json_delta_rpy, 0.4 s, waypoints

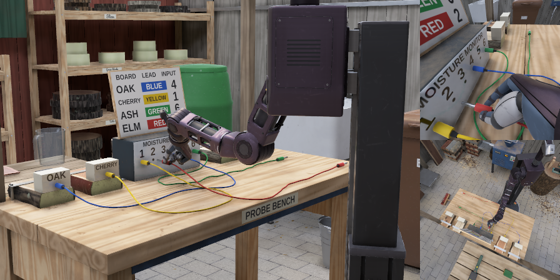R 490 -473 66, 65 -17 -74, -51 -82 -26, 3, tips 13 28 104, 13 50 106, 5 38 53, -9 37 47, -18 35 42. Base. Camera -19 1269 478, 21 -96 -19, -98 -21 0

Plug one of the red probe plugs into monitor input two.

{"arm": {"position": {"x": 3.6, "y": -2.2, "z": 0.3}, "rotation": {"roll": 0.2, "pitch": 0.3, "yaw": -0.2}, "grip": 0.00, "thumb": {"thumb_x": 1.4, "thumb_y": 11.7, "thumb_z": -4.0}, "index": {"index_x": 1.8, "index_y": -12.3, "index_z": -4.1}, "middle": {"middle_x": 0.0, "middle_y": 0.1, "middle_z": -0.6}, "ring": {"ring_x": -0.1, "ring_y": 0.2, "ring_z": -0.3}, "little": {"little_x": 0.6, "little_y": -0.7, "little_z": 0.7}}}
